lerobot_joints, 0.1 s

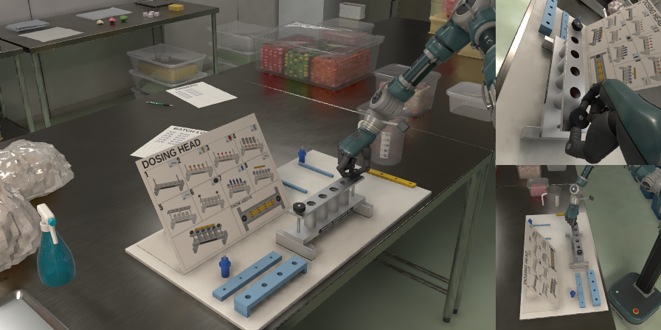R joints -20 111 -32 102 4 23 73, 385 -432 126, 0 0 -100, 78 62 0, 14, tips 17 26 106, 18 66 107, 6 44 72, -10 40 64, -21 39 57. Torso joints 776. Base. Camera 343 966 861, 22 -87 -45, -97 -24 -1
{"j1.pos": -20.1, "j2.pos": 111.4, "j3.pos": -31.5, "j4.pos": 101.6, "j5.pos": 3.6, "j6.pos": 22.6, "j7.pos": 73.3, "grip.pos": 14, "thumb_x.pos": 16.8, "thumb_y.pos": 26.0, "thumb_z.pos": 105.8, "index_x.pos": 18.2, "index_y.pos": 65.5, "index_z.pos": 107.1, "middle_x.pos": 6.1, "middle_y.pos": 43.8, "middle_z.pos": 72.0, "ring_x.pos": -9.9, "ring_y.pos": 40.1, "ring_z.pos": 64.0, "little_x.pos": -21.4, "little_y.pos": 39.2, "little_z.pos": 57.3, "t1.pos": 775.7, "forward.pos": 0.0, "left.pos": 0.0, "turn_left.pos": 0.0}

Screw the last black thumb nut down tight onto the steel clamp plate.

{"j1.pos": -13.0, "j2.pos": 111.5, "j3.pos": -38.0, "j4.pos": 108.4, "j5.pos": 11.0, "j6.pos": 8.1, "j7.pos": 77.2, "grip.pos": 0, "thumb_x.pos": 18.9, "thumb_y.pos": 41.0, "thumb_z.pos": 99.8, "index_x.pos": 20.2, "index_y.pos": 50.5, "index_z.pos": 100.1, "middle_x.pos": 6.1, "middle_y.pos": 43.8, "middle_z.pos": 69.0, "ring_x.pos": -9.9, "ring_y.pos": 40.1, "ring_z.pos": 61.0, "little_x.pos": -20.4, "little_y.pos": 40.2, "little_z.pos": 54.3, "t1.pos": 775.7, "forward.pos": -0.1, "left.pos": 0.0, "turn_left.pos": 0.0}
